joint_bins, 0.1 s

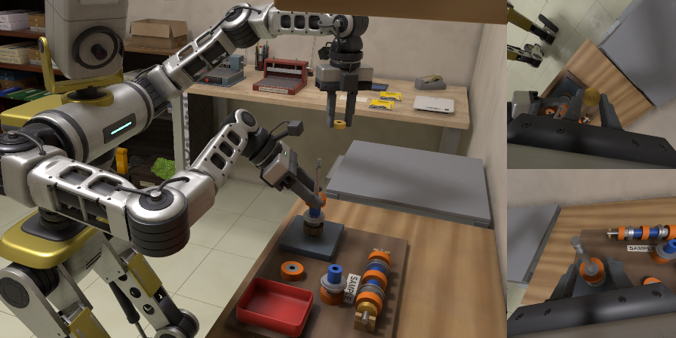R joints 84 12 -79 103 -142 88 73, 522 49 121, 75 16 -64, 21 -98 0, 54. L joints 131 20 -129 58 -47 94 142, 537 198 234, 0 0 -100, 90 44 0, 29. Torso joints 336. Base. Camera 648 -786 554, -27 87 -41, 95 31 2

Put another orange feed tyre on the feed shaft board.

128 128 128 128 128 128 128 32 128 128 128 128 128 128 128 0 128 128 128 128
